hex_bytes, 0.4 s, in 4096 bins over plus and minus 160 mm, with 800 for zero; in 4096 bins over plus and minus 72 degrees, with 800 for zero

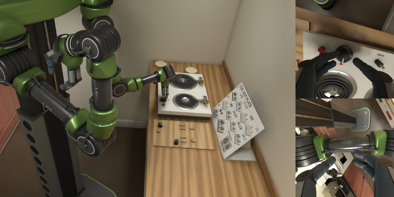R -237 452 657, -40 88 24, 75 47 -46, 40, tips 0 -29 145, 12 28 146, -12 28 146. L 178 1075 1423, 3 100 0, -13 0 99, 36, tips 0 27 145, 12 -25 146, -12 -26 146. Base. Camera 2049, 4 62 79, 100 -6 0

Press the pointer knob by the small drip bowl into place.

800800800800800800AE68008008008008008008008008007EF8607E77B6814802B74800800800800800800800800800800800800
